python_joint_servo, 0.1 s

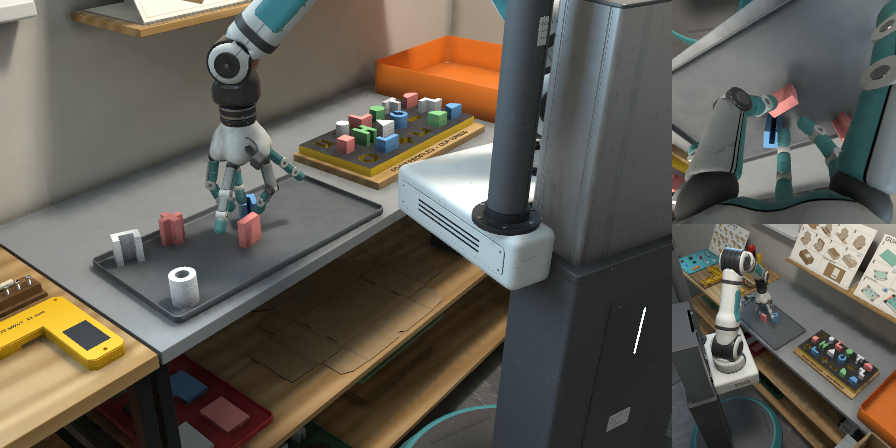R joints -54 25 111 0 44 23, 350 403 863, 0 0 -100, 86 52 0, 35, tips 0 -26 146, 113 -36 129, 15 21 146, -15 21 147, -113 -36 129. Torso joints 604. Base. Camera -677 764 1410, 78 -41 -48, -47 -88 -2
arm.servo_j([-0.947, 0.429, 1.935, -0.001, 0.775, 0.406])
arm.gripper.move(0.035)
arm.move_thumb(0.000, -0.026, 0.146)
arm.move_index(0.113, -0.036, 0.129)
arm.move_middle(0.015, 0.021, 0.146)
arm.move_ring(-0.015, 0.021, 0.147)
arm.move_little(-0.113, -0.036, 0.129)
torso.move(0.604)
base.move(0.000, 0.000, 0.000)

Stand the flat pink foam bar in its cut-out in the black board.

arm.servo_j([-0.948, 0.437, 1.934, -0.001, 0.768, 0.408])
arm.gripper.move(0.036)
arm.move_thumb(0.000, -0.025, 0.147)
arm.move_index(0.112, -0.037, 0.129)
arm.move_middle(0.015, 0.020, 0.146)
arm.move_little(-0.112, -0.036, 0.130)
